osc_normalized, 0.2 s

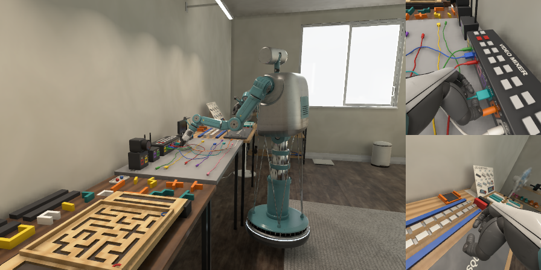R 541 -235 188, 33 27 -90, 64 -77 0, 9, tips 18 30 106, 18 64 108, 6 43 74. L 573 455 32, 66 -7 -75, 37 -83 41, 6, tips 17 -32 106, 18 -63 108, 6 -43 71. Base. Camera -671 1859 436, 59 -79 -18, -80 -59 0

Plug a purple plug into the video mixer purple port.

[0.000, 0.000, 0.000, 0.000, 0.000, 0.000, 0.81, 0.000, 0.000, 0.000, 0.000, 0.000, 0.000, 0.000, 0.000, 0.000, -0.016, -0.007, 0.026, 0.000, 0.000, 0.000, 0.75, 0.006, 0.021, 0.001, 0.006, 0.009, -0.001, -0.003, 0.003, 0.012, 0.000, 0.000, 0.000]
